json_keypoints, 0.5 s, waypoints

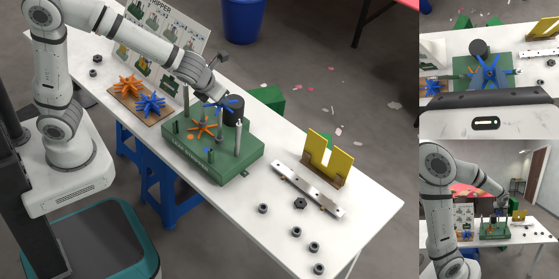R 499 -203 257, 52 13 -84, 24 -97 0, 27. Base. Camera -46 -1087 1252, 33 57 -75, 87 -49 1
{"arm": {"points": [436.6, -218.3, 358.1, 493.8, -180.0, 257.1, 504.9, -225.4, 257.0]}, "base": [0.0, 0.0, 0.000]}

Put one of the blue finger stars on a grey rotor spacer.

{"arm": {"points": [436.7, -217.8, 270.5, 494.7, -183.5, 169.4, 504.0, -220.9, 169.4]}, "base": [0.2, 0.0, 0.000]}
